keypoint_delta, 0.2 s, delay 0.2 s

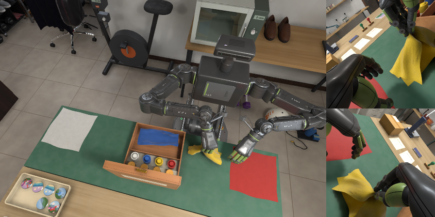R 258 992 387, 0 100 -1, 30 -1 -95, 0, tips 15 43 125, 21 54 127, 3 51 126, -13 47 121, -28 49 109. L 399 1035 371, -23 97 -6, 60 19 78, 58, tips 15 -10 125, 21 -83 125, 4 -83 126, -12 -84 122, -28 -86 109. Base. Camera 1864, 1 84 54, 100 -1 0

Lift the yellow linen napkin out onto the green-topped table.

R495449485500499501499499500t505535482i498477490m502490495r500500500l500500500 L536484468459483548463490533t500500500i500500500m500500500r500500500l500500500 B500500500
